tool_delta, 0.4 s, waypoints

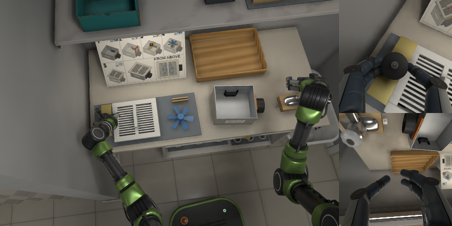R 496 975 488, -13 79 60, -98 1 -22, 22, tips 0 -20 145, 12 19 146, -12 19 146. L -318 1206 405, -30 83 47, 86 2 52, 45, tips 0 30 144, 12 -31 146, -12 -32 147. Base. Camera 2099, -1 94 34, 100 1 0

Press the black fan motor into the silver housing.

R500499500500500500499t500500500i500500500m500500500 L488635407499500502485t500468487i500527491m500529491 B500500500
